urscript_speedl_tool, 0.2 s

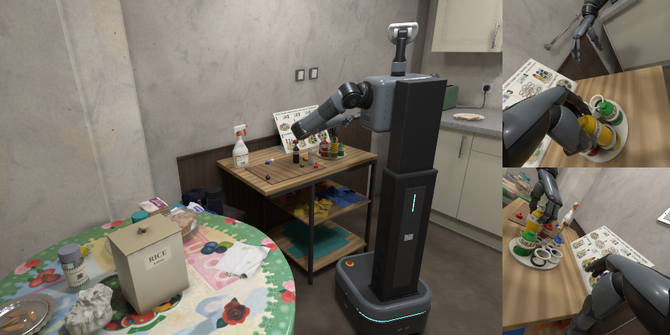R 689 628 2228, -29 96 1, -96 -29 6, 96, tips 17 -13 122, 29 106 123, 6 107 125, -18 107 121. L 502 628 1994, 1 100 1, -25 1 -97, 32, tips 17 -22 123, 26 -70 125, 6 -70 124, -13 -42 57. Base. Camera 762, -2 37 93, 100 5 0

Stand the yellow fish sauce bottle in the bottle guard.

speedl(in_tool([0.000, 0.000, 0.000, 0.00, 0.00, 0.00]), a=5) # right
rq_move(1) # right
set_thumb([0.000, 0.000, 0.000]) # right
set_index([0.000, 0.000, 0.000]) # right
set_middle([0.000, 0.000, 0.000]) # right
set_ring([0.000, 0.000, 0.000]) # right
speedl(in_tool([-0.001, 0.000, 0.078, 0.00, 0.00, 0.00]), a=5) # left
rq_move(210) # left
set_thumb([0.000, 0.000, 0.000]) # left
set_index([0.000, 0.000, 0.000]) # left
set_middle([0.000, 0.000, 0.000]) # left
set_ring([0.000, 0.000, 0.000]) # left
set_base([0.000, 0.000, 0.00])
